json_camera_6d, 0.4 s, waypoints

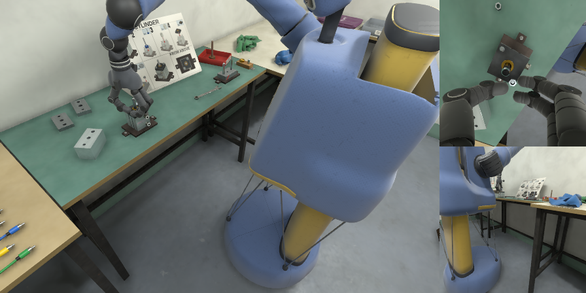R -317 -122 872, -4 72 69, 97 19 -14, 11, tips 0 -19 159, 15 18 161, -15 12 157. Base. Camera 1420, 4 -72 -69
{"arm": {"position": [-0.317, -0.122, 0.872], "rotation": [0.232, -0.664, 0.711, 0.972, 0.191, -0.138], "gripper": 0.011, "thumb": [0.000, -0.019, 0.159], "index": [0.015, 0.018, 0.161], "middle": [-0.015, 0.012, 0.157]}, "base": [0.000, 0.000, 0.000]}

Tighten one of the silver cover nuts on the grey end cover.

{"arm": {"position": [-0.312, -0.123, 0.874], "rotation": [-0.548, -0.597, 0.586, 0.835, -0.352, 0.422], "gripper": 0.003, "thumb": [0.000, -0.013, 0.159], "index": [0.015, 0.012, 0.160], "middle": [-0.015, 0.012, 0.160]}, "base": [0.000, 0.000, 0.000]}
